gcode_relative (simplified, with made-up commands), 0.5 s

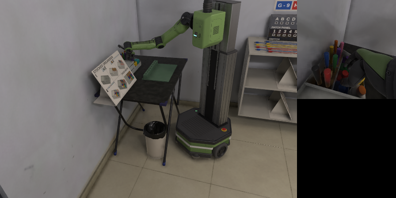R 408 -632 790, 18 -29 -94, -85 -53 0, 38, tips 15 19 124, 24 72 126, 7 71 125, -10 40 66. Base. Camera 1284 1243 1628, -42 -74 -53, -85 53 -6

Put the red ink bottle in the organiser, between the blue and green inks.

G91 G1 X1.7 Y-2.9 Z39.7 A-2.0 B0.1 C0.4 S31.6
M100 (thumb) -0.2 6.6 0.2
M100 (index) 0.0 -2.4 0.3
